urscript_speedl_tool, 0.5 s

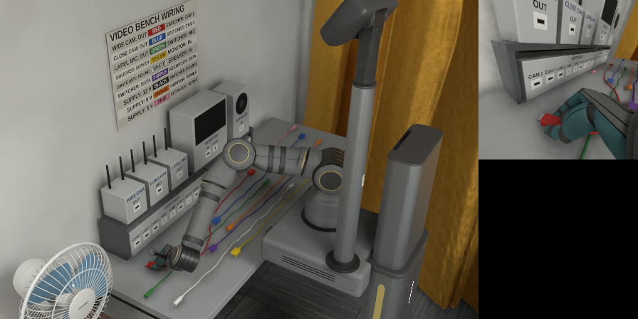R -252 1163 1310, -64 76 12, 18 0 98, 7, tips 14 25 104, 13 52 105, 5 37 58. Base. Camera 1174, 0 52 85, 100 0 0

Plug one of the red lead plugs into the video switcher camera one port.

speedl(in_tool([0.036, 0.001, -0.043, -0.02, 0.00, 0.03]), a=5)
rq_move(255)
set_thumb([0.000, -0.008, 0.004])
set_index([0.000, 0.007, 0.004])
set_middle([0.000, 0.000, -0.005])
set_base([0.000, 0.000, 0.000])
